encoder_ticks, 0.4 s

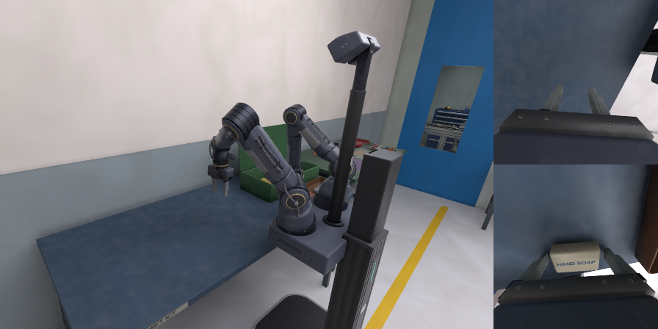R joints -33 58 -34 134 51 20 -28, 241 -151 818, -27 6 -96, -21 -98 0, 108. L joints 48 23 53 113 -44 62 -52, 393 269 1012, 0 0 -100, -98 -17 0, 50. Torso joints 569. Base. Camera -420 956 1523, 65 -68 -33, -71 -71 6
1672,2710,1659,3567,2625,2275,1730,108,2593,2306,2655,3338,1549,2757,1455,50,569,0,0,2048

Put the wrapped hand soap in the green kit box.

1670,2711,1657,3567,2624,2277,1732,100,2593,2306,2655,3338,1549,2757,1455,50,569,0,0,2048
